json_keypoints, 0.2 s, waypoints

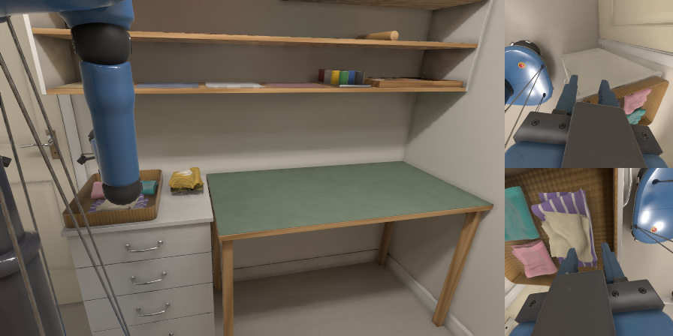R 449 -75 132, 19 0 -98, -98 -7 -19, 41. L 394 286 177, 34 0 -94, 91 -26 33, 37. Base. Camera -640 -411 620, 92 -18 -36, -18 -98 2
{"right": {"points": [426.2, -74.5, 249.4, 479.3, -72.6, 137.6, 419.3, -76.6, 125.8]}, "left": {"points": [353.1, 285.7, 289.4, 420.0, 278.7, 186.0, 367.8, 293.6, 167.2]}, "base": [0.0, 0.0, 0.000]}

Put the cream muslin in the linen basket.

{"right": {"points": [412.5, -93.0, 260.9, 473.0, -90.3, 152.0, 407.8, -95.9, 136.4]}, "left": {"points": [353.0, 284.6, 288.8, 422.3, 277.0, 186.3, 365.6, 293.2, 165.8]}}
